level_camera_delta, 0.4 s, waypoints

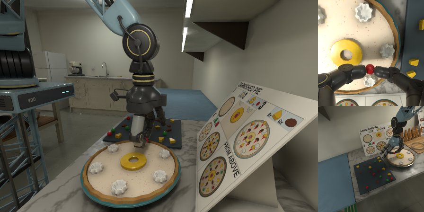R -37 219 410, 2 100 8, 26 -8 96, 13, tips 0 -21 158, 30 118 163, 0 16 160, -30 118 163. Camera 305, 1 25 97, 100 -3 0

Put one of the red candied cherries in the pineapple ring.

R473513451500515500498t500501500i500500500m500499499r500500500
